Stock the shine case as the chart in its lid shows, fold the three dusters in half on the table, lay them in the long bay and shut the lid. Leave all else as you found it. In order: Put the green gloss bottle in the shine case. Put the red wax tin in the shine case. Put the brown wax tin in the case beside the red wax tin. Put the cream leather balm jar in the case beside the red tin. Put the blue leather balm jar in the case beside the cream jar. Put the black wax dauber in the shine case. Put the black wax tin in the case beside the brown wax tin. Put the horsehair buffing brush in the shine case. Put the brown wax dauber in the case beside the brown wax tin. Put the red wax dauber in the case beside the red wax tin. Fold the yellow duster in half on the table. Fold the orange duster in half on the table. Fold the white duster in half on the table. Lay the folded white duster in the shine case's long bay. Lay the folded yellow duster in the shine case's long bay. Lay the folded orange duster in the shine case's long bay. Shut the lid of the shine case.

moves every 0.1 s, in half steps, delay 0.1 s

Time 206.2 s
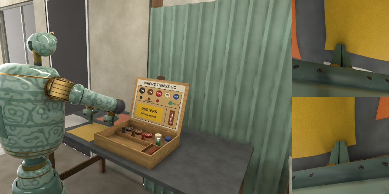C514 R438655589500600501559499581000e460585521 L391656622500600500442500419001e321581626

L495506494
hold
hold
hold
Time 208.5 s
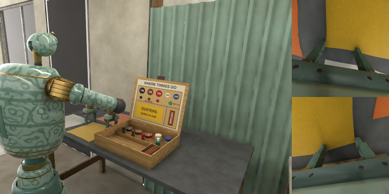C514 R438654589500600500559500581073e460585521 L391655623500600500442500419072e321580626

R499502498 L499502498
R499504498 L499504498
R500506500 L499506498
R500506500 L500506500
R499506498 L500506500
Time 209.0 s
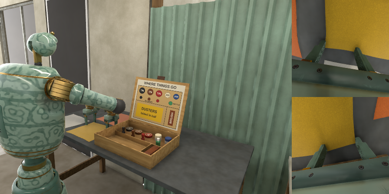C514 R438655590500600500559500581072e460585521 L391656622500600500442500419073e321581626

R499506498 L499506498
L500506500500500500500
hold
hold
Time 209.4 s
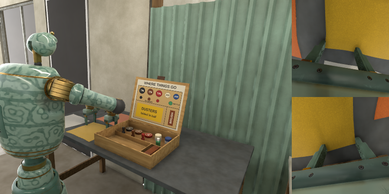C514 R438655589500600500559500581072e460585521 L391656622500600500442500419072e321581626

L500504500
hold
R499506498500500500496 L499504498502500499496
hold
R499504496500500500495 L499504498500500500495
R498504494 L498506497
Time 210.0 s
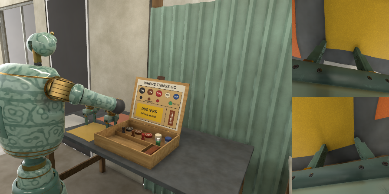C514 R438655589499600500559501581064e460585521 L390656622500600499441499419064e321581626

R498506494500500497496 L498506497502500499496
L495504496
R498506494500500500496 L495504496500500500496
R497506492 L496506495
